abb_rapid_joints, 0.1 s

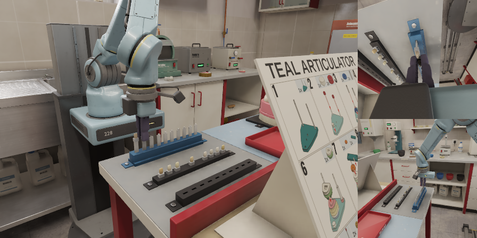R joints -15 37 -36 109 17 52 39, 533 -91 68, 0 0 -100, -100 1 0, 7. Torso joints 531. Base. Camera 997 -347 283, -75 58 -32, 61 79 1
MoveAbsJ [-15.2,37.0,-36.3,108.7,16.9,51.7,38.6], vmax, fine, tool0;
g_MoveTo 7.3;
Set_torso [531.4];
Set_base [0.0,0.0,0.0];

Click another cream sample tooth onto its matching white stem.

MoveAbsJ [-15.3,37.0,-36.4,108.6,16.7,51.9,38.7], vmax, fine, tool0;
g_MoveTo 0.5;
